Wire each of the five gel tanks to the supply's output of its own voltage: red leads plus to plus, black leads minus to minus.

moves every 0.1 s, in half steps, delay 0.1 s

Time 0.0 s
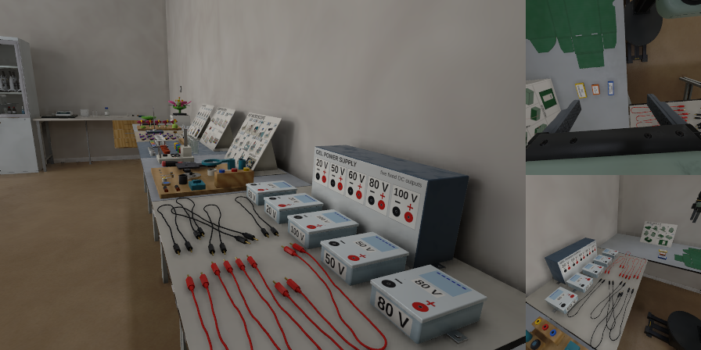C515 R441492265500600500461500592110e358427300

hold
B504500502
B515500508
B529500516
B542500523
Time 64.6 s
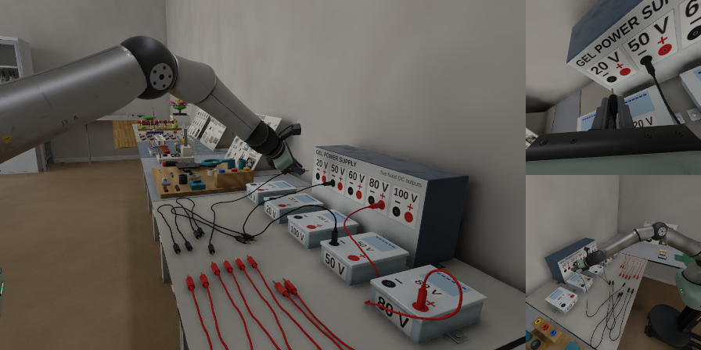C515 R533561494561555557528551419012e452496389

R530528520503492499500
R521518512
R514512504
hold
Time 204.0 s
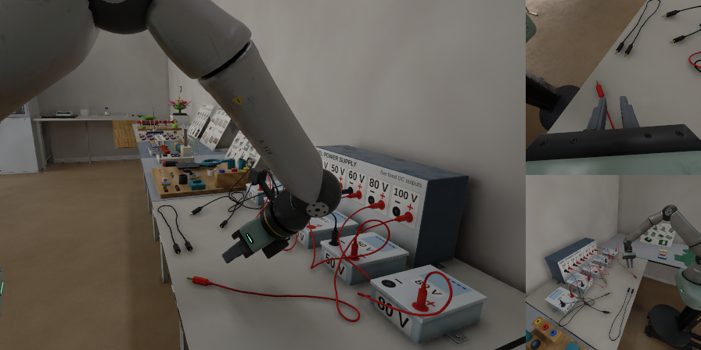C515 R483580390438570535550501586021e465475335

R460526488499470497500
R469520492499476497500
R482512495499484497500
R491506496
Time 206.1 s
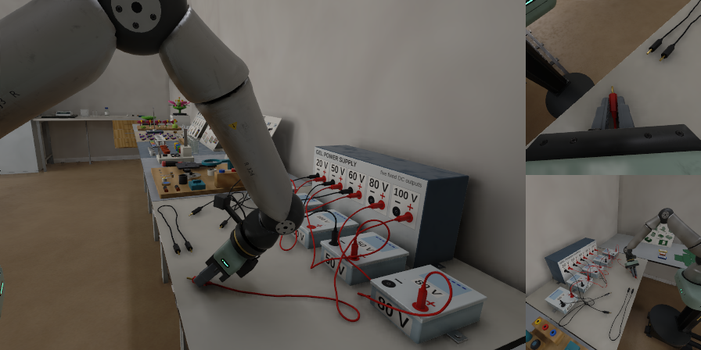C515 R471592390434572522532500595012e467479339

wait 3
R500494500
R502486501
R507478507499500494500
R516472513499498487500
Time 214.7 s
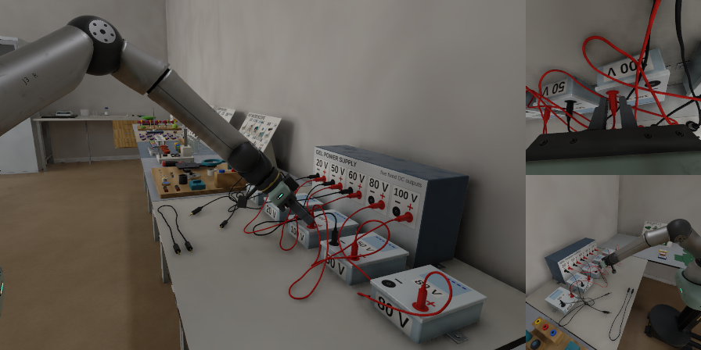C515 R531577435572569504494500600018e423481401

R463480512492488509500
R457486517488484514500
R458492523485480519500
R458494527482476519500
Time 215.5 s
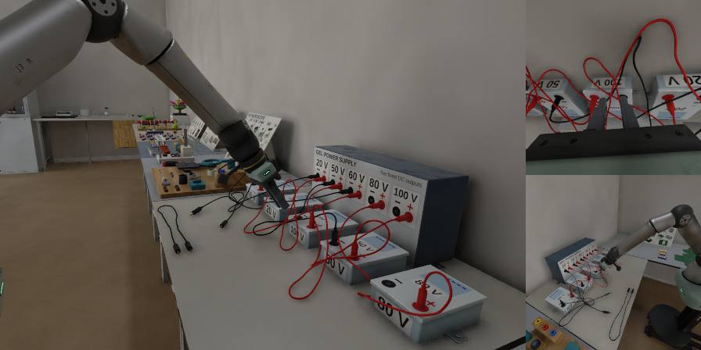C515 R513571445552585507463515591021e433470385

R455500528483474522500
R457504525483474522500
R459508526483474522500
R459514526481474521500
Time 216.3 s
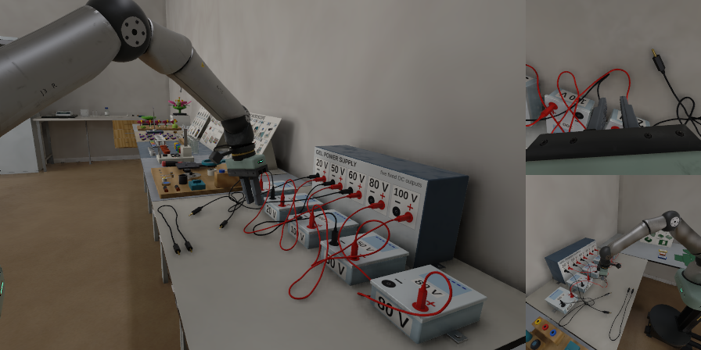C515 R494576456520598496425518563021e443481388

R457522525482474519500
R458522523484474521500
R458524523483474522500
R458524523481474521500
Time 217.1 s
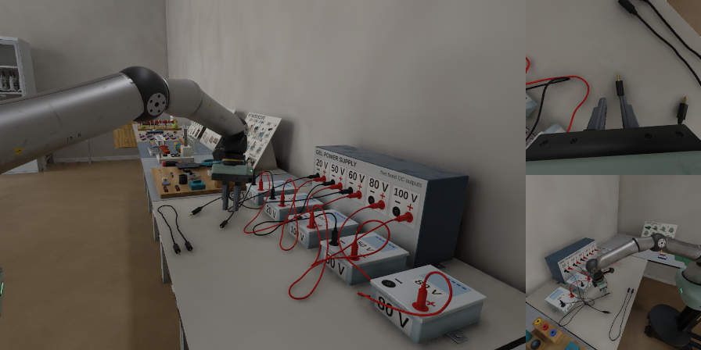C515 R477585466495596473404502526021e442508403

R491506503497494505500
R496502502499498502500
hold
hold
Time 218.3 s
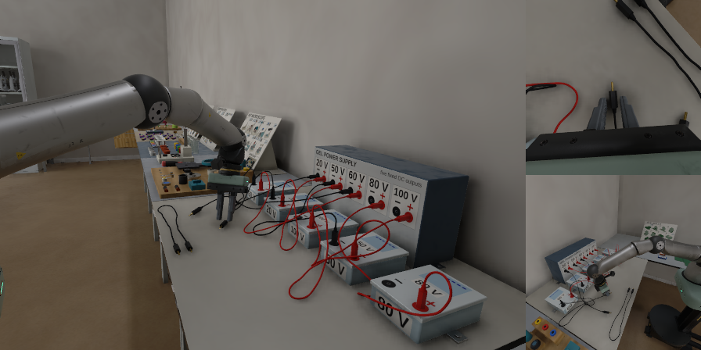C515 R474592462492595470403500525021e444507402

R500512500
hold
R500500500
hold
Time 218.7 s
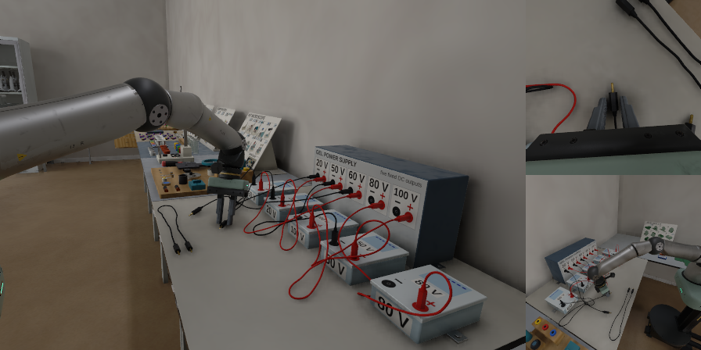C515 R474593462493595470403500525021e444508402

R500500500502500501478
hold
hold
hold
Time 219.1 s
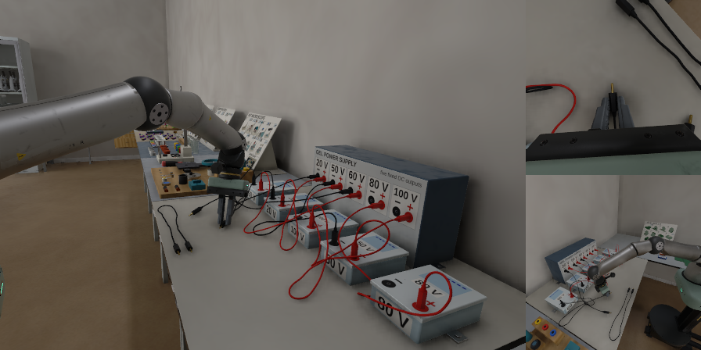C515 R474593462492595470403500525012e444507402

hold
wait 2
R499496497
R497490493e506488492
R493486481e511472483
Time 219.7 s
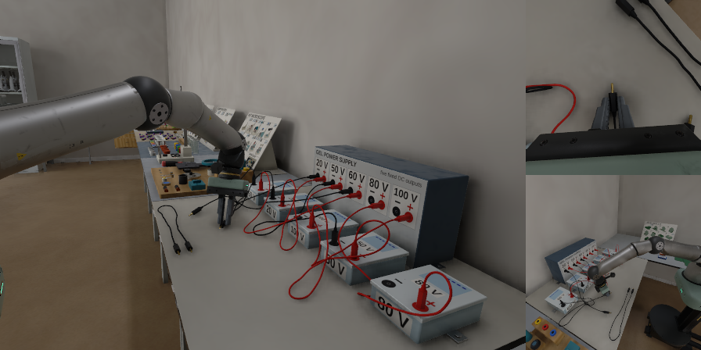C515 R474593461492595470403500525012e444506401

R486488467
R483494457
R480502453
R483508460
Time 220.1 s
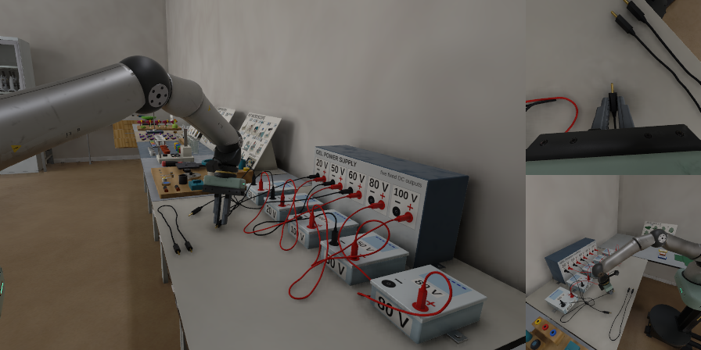C515 R471591454492595470403500525012e446495394

R489510473
R494512487
R499508494500500500510
R500504500500500500504
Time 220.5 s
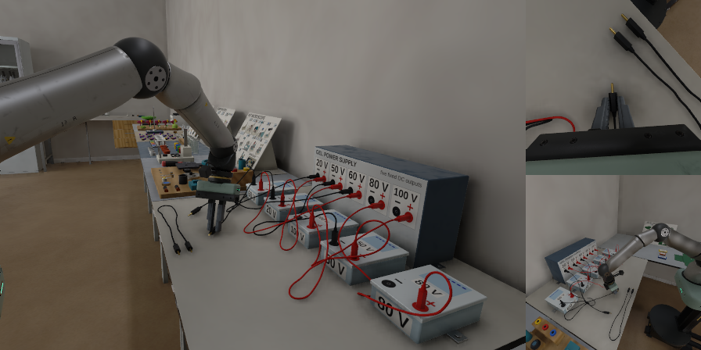C515 R469593449492595470403500525012e446492393

hold
R500500500492500502500
R501498498483500503500
R500500500479500506500
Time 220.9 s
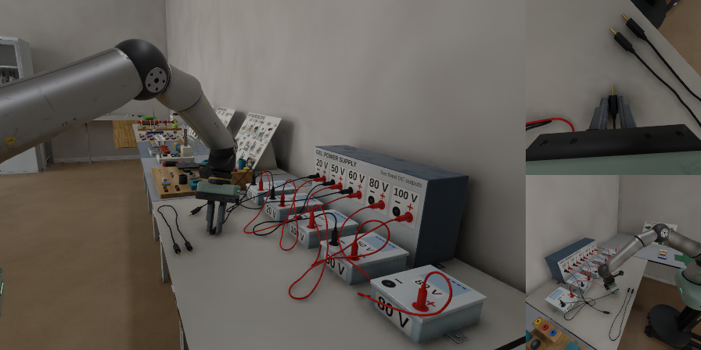C515 R469593449491594466403500525016e446496395

R498498499479500506500
R498498499481500504500
R498498499481500504500
R500500500479500506500
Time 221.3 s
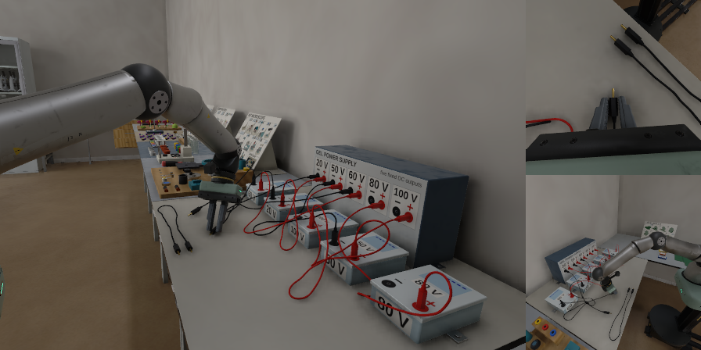C515 R469593448488587453403500525016e444506401

R501500498482500505500
R501500498489500502500
hold
hold
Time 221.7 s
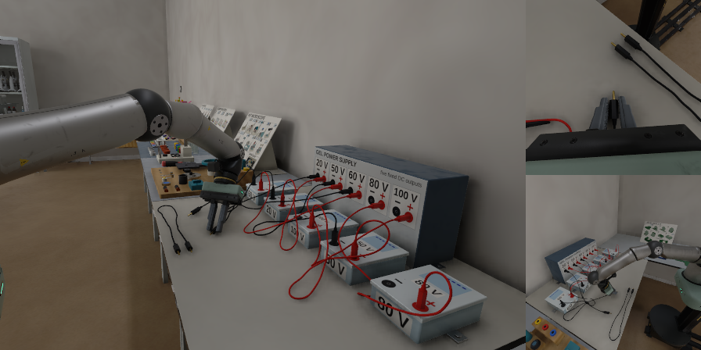C515 R469593448485581444403500526016e443514404

hold
hold
R504500512499500502500
R507500522
R504502515
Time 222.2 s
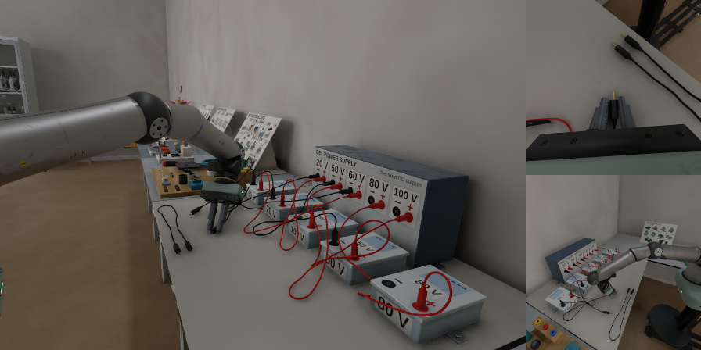C515 R470593450485581443403499525016e441519406

hold
hold
R499500502500500500483
hold
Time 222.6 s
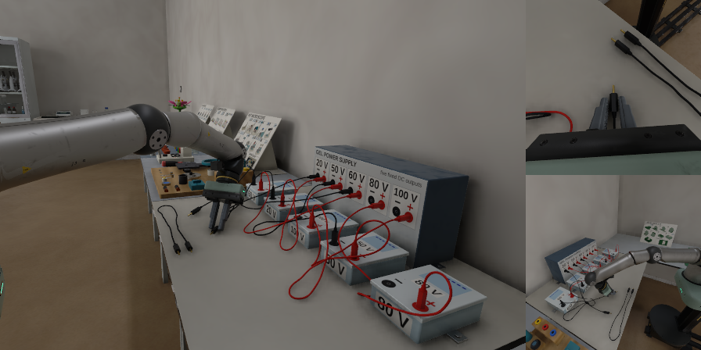C515 R470593451485581443403500525016e441520406

hold
hold
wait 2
R501492498
R501484498501500498500
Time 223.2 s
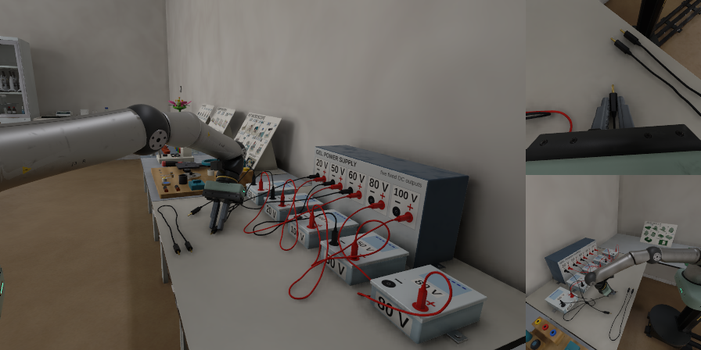C515 R470593451485581443403499525012e441519406

R507476500505500496500
R514472500511502495500
R524470499520504492500
R533472500527504489500
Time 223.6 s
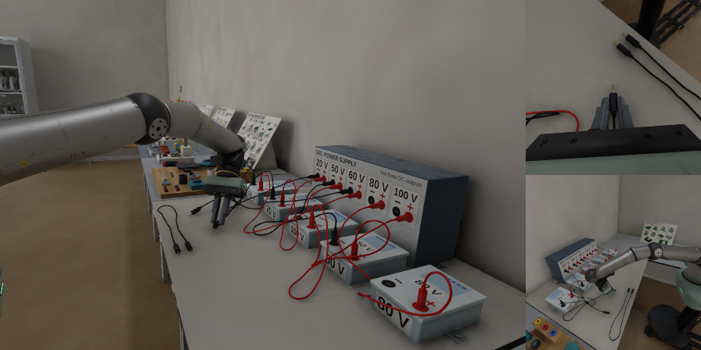C515 R472587451487585448404501526012e443508402

R538474501530506487500
R540478500532506485500
R542476499533506483500
R542476499534506484500
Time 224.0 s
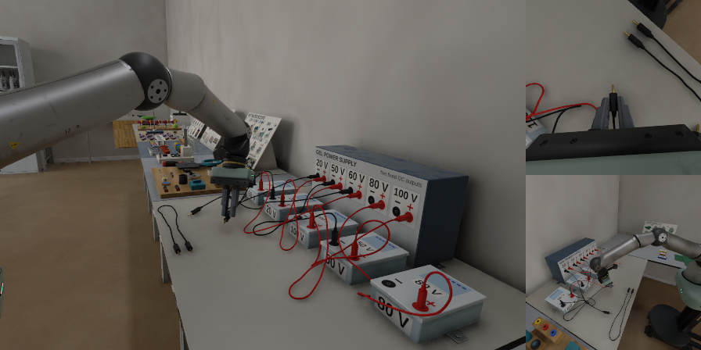C515 R481582451495595469405505531012e446491392

R543476500534506484500
R543478500534506484500
R542478499533506483500
R542478499533506483500
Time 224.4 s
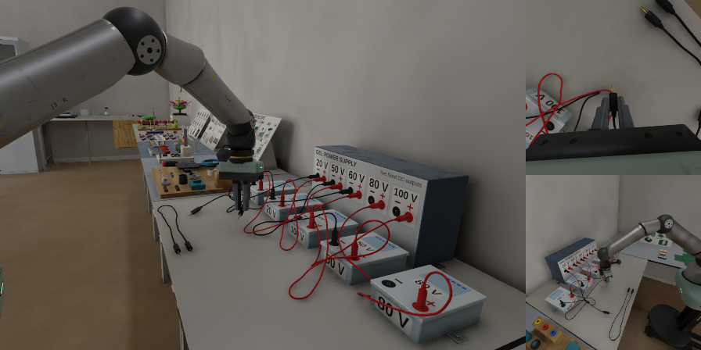C515 R490577451507600495408508537012e447478380

R542478502533506486500
R543478500533506486500e506466451
R543478497533506483500e504470455
R543482497533506483500
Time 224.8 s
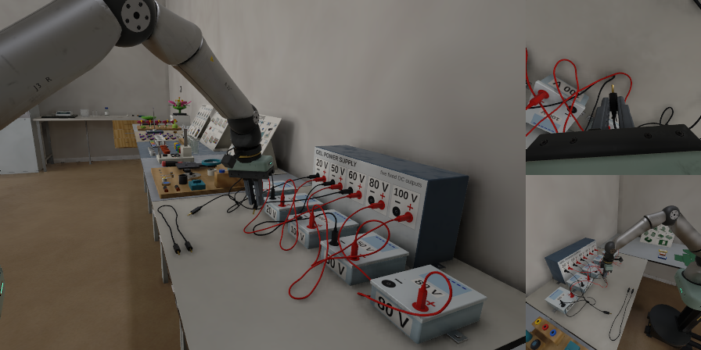C515 R500572451519596519410509544012e448471370

R544486498534506484500
R547490498534506484500
R545492497533506483500
R545494497533506483500
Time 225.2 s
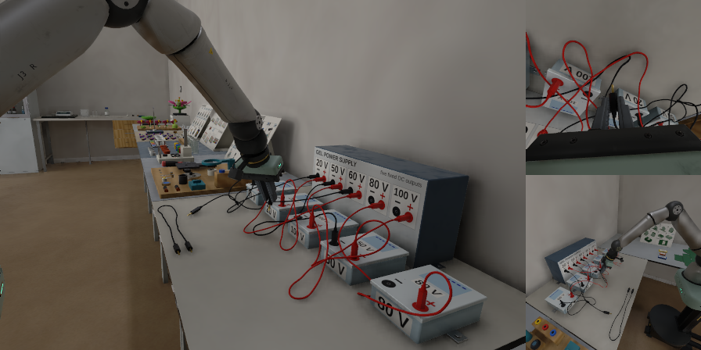C515 R510569450532585541414508550012e449468364

R548496496534506484500
R549496494533506486500
R543500497529506485500
R536506500525506488500
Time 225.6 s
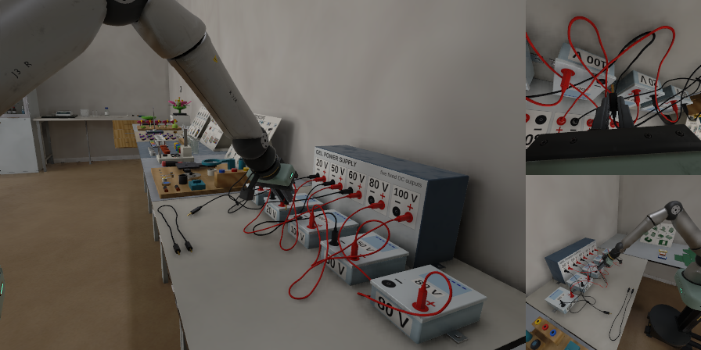C515 R520568449543569559417504555012e451469362

R527512503517504492500
R519518503511502495500
R511516505
R504512505
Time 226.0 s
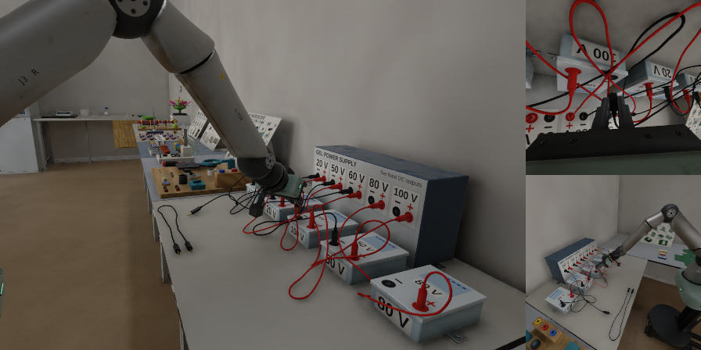C515 R525571450548559565418503558012e454473364

R501504503
hold
hold
R500504500
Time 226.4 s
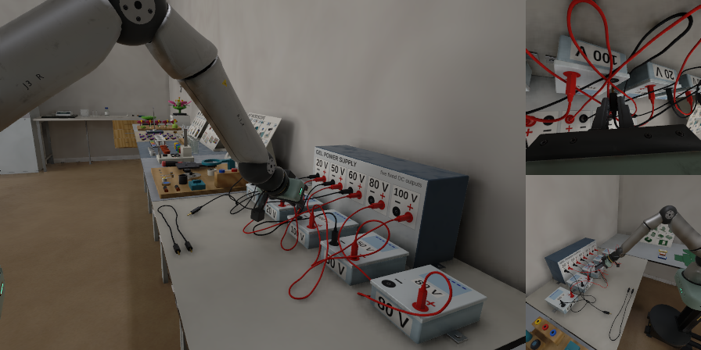C515 R526572450548559565419503558012e455474365

R499508502501500503500
R499512502
R500512500
R500512500
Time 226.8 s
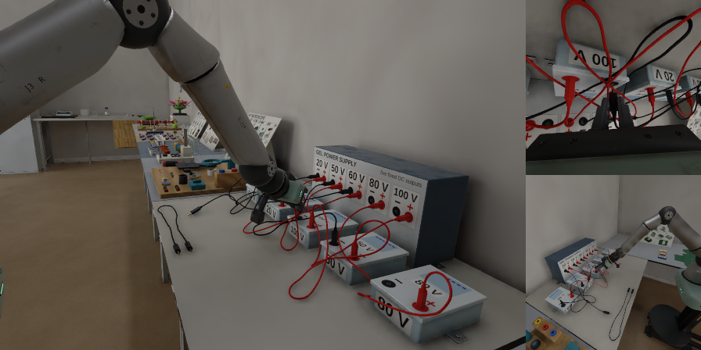C515 R526574451547559565418502558012e456475365

R500510500499500502500
R500510500
hold
hold
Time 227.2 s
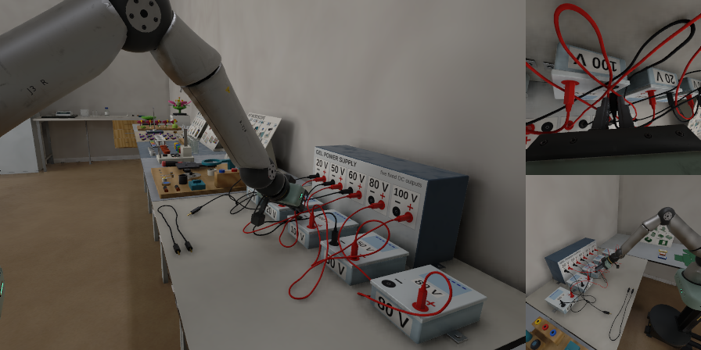C515 R526575451547559565418501558012e456476365

R498510499
R498516499
R498522499
R497520498
R497526498
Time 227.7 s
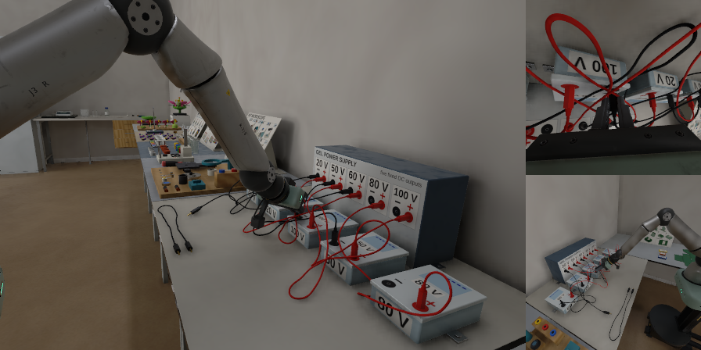C515 R526577451548558566418501558012e457477366

R496530495495500504500
hold
hold
R497516498
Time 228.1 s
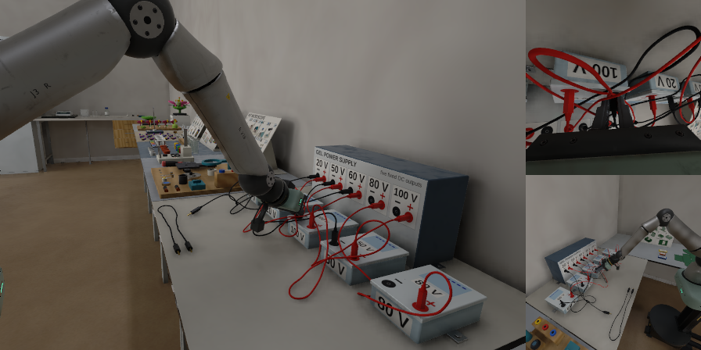C515 R526578451548558566419502558012e457478366

R497510498
R498504499498500503500
R498498499
R500496500
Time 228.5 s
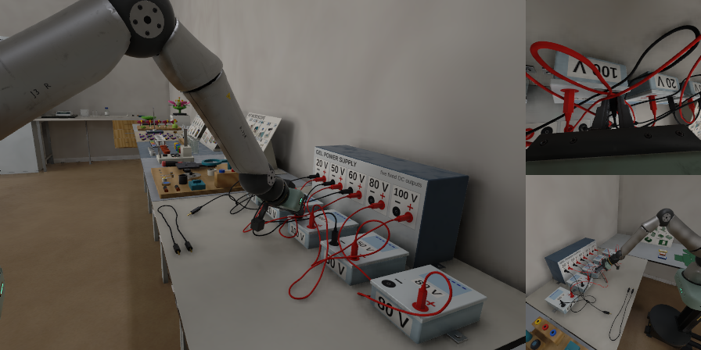C515 R526578451547559566419501558012e457478366

hold
hold
R498496499500500500510
R498496499500500500506
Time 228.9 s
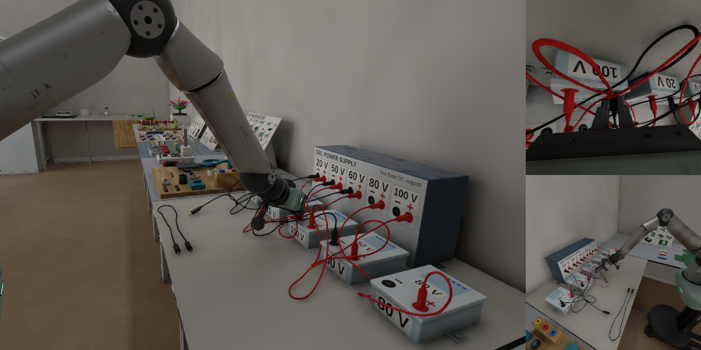C515 R526578451547560565419501558014e457477366

hold
hold
R499500497
R496496492
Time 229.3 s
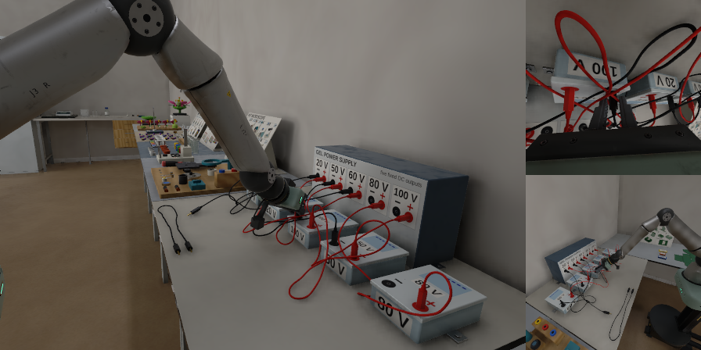C515 R526578450547560565419501558018e457477365

R486488493497500501500
R473484494495500504503
R459482504490502508500
R446484520483502515500
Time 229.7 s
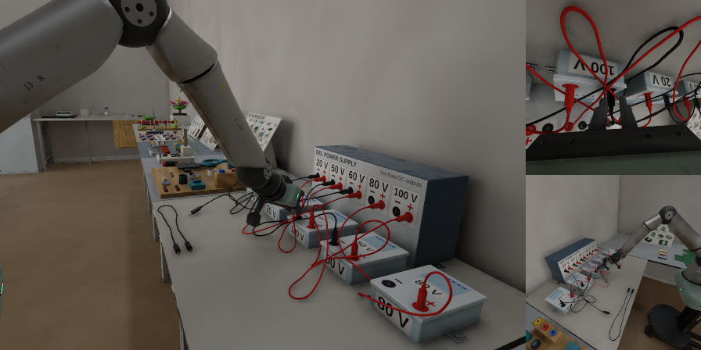C515 R521575449546562563419501558021e452472366

R434484538478502519500
R430488547474504521500
R424494553470504523500
R424498553470504523500
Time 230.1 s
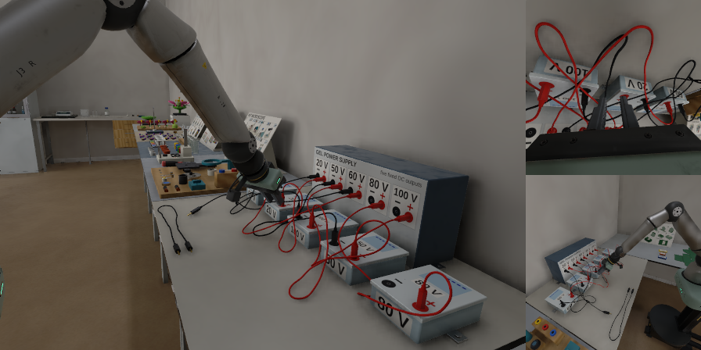C515 R507572458537578550420499560021e442468374

R425506548470504523500
R421516546470504523500
R419522542472504525500
R420526541472504524500
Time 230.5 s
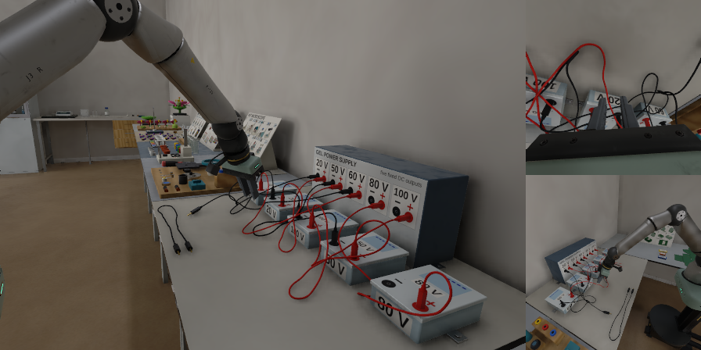C515 R489574469522593529422499563021e437474386

R421528539471504522500
R420528538471504522500
R419528540472504525500
R421528539472504524500
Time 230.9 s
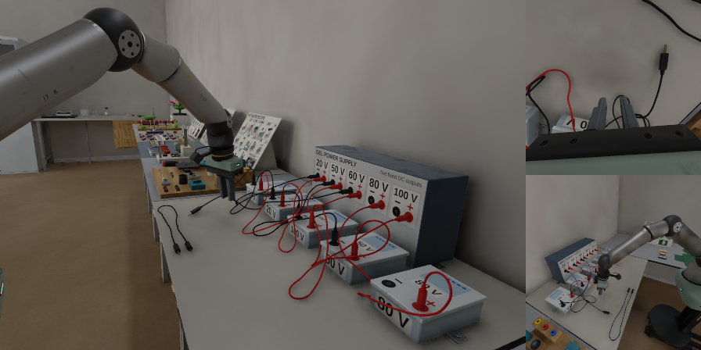C515 R471580477506600508424499565021e434487399

R425526537473504523500
R433520532477502521500
R450516525483502515500
R468510515489502509500
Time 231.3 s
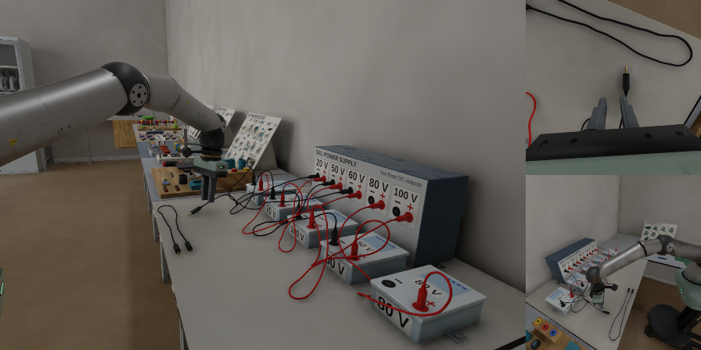C515 R456585485489599489426499567021e430508410

R481506507494500506500
hold
hold
hold
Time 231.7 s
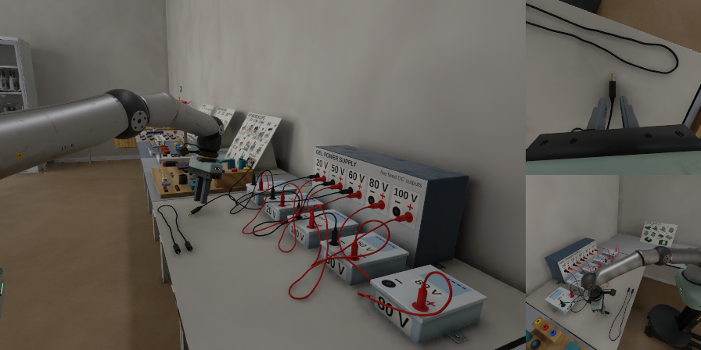C515 R452586487486598485426500568021e429513412

R498500496496504502500
R492502490495508504500
R487506487493510507500
R487508484493510507500
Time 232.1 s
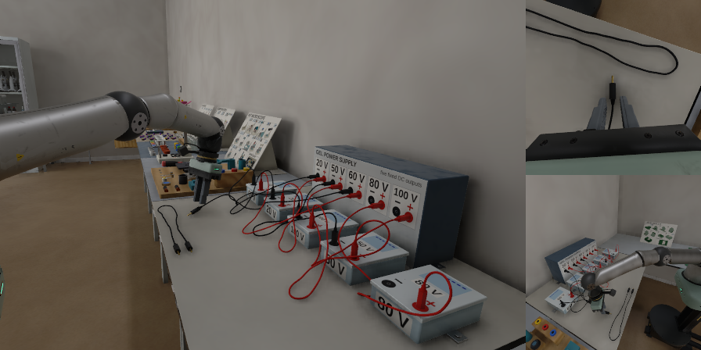C515 R451586485483597483429500571021e429514412

R491520489494508506500
R494522494
R499520497
R501512498
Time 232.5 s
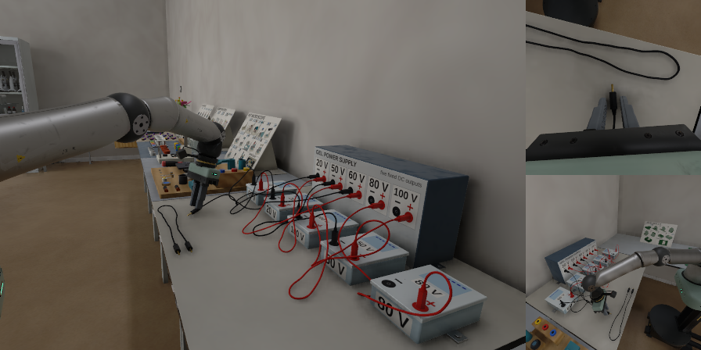C515 R449590483479596480432500574021e430515412

hold
hold
R500500500500500500478
hold
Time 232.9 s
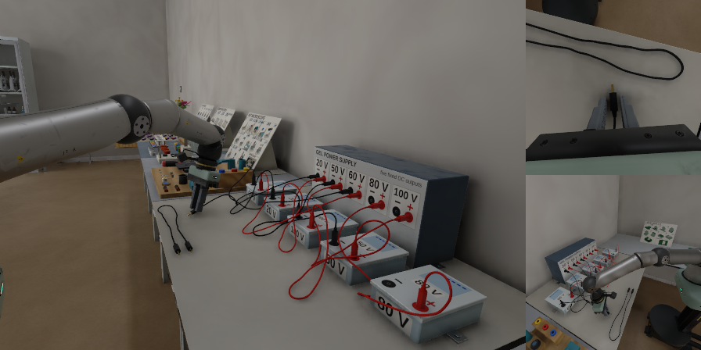C515 R449591483479596481432500574019e430516412

hold
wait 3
R500492500
R501484498500498500500
R509472494498494499500
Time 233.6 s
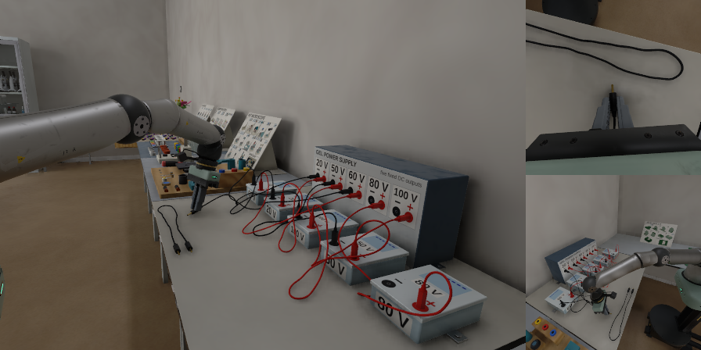C515 R449590483479596480432500574011e430515412

R519464489498486499500
R533460483497476498500
R542458477496470495500
R547462473496466495500
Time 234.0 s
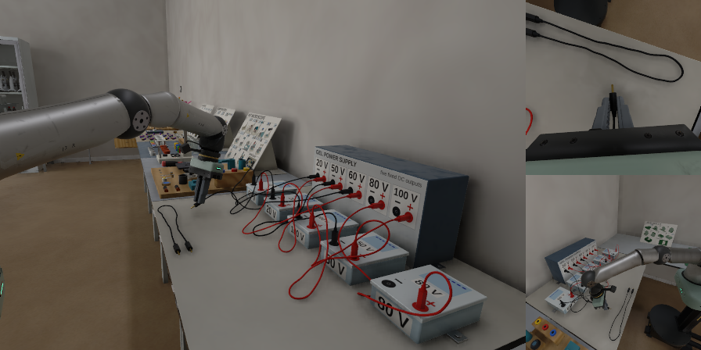C515 R455582480483596476423502563011e431512411

R550462471496464495500
R552462472495462497500
R551462474495462497500
R554464473494462494500
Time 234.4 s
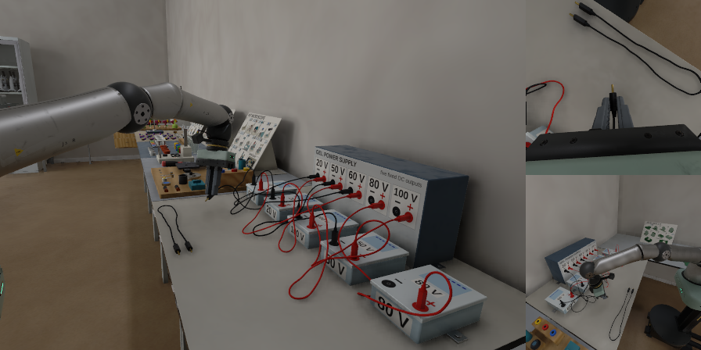C515 R466573474494595470408506539011e432509409

R554464473494462494500
R554462473496462495500
R554462473496464495500
R551462474496464495500
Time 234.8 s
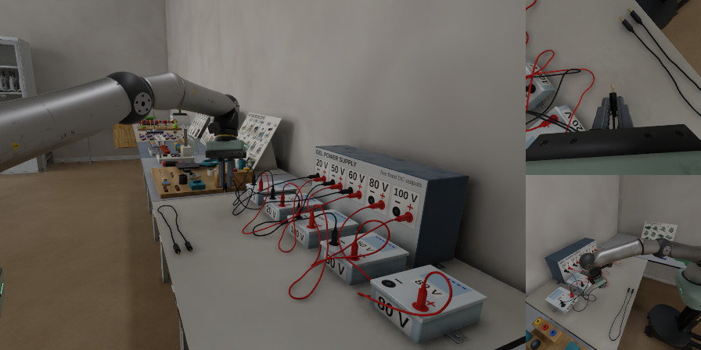C515 R478565468507594467401511511011e434502406

R551462474496462495500
R552462472496462495500
R552462472496462495500
R552464472496462495500
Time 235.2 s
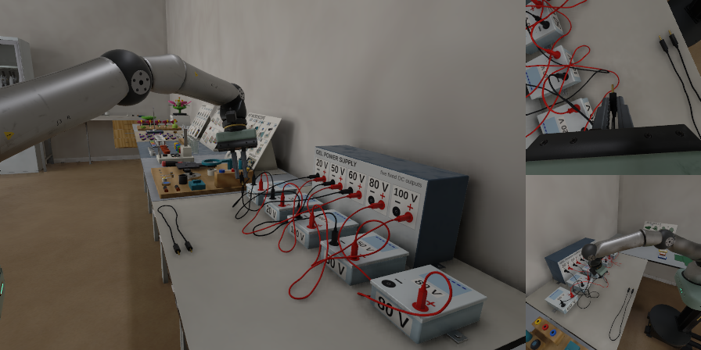C515 R490557462519593468403514482011e436492401

R552464472496462495500e513456466
R554468473496464495500
R556476473496464495500
R558484471496462495500
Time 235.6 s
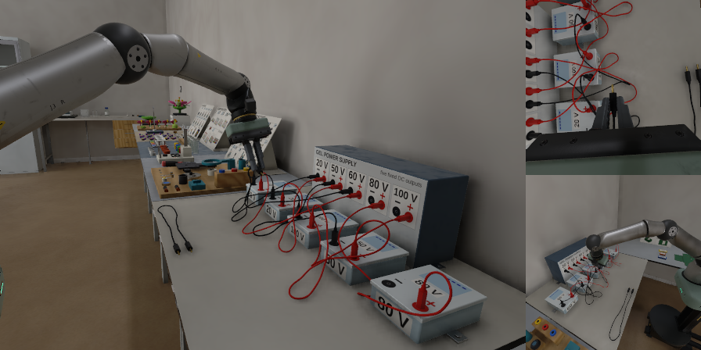C515 R502550456531591472413516454011e438484393

R560490468496462495500
R561494469496462495500
R561498469496462495500
R563498467496464495500
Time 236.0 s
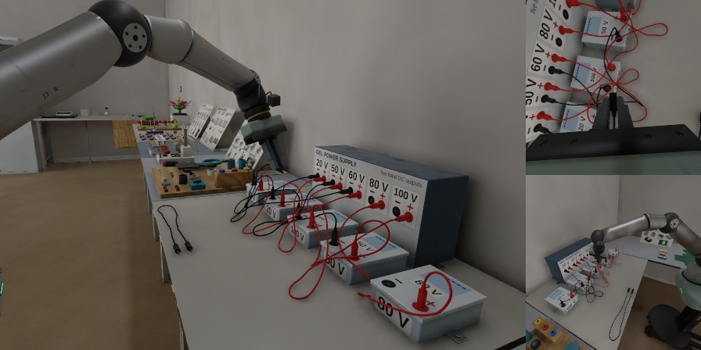C515 R515548449542589480431517430011e442478385

R563498467498464496500
R561498469498462496500
R561498469496462495500
R561498469496462495500
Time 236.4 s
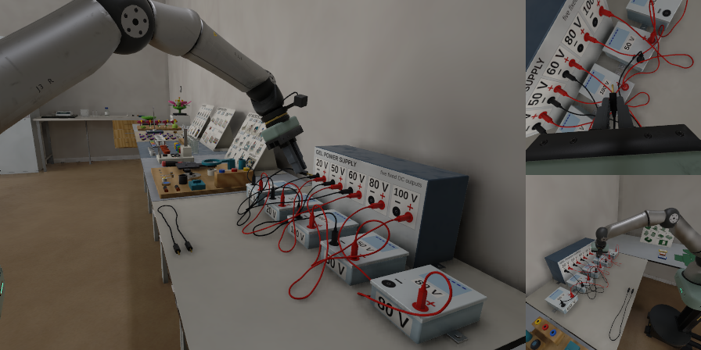C515 R529547442549587491454517413011e447474377

R560500468496464495500
R558504467499464494500
R556512465498462496500
R555520464496462495500
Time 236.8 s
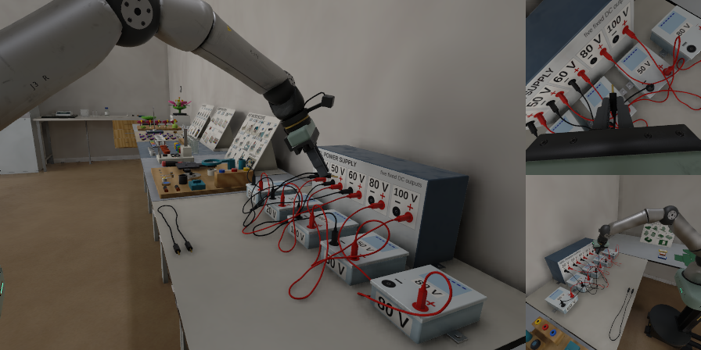C515 R542548434553585503481515403011e453474367

R551528462496462495500
R550530464496462495500
R551530462496462495500
R550530464498462496500
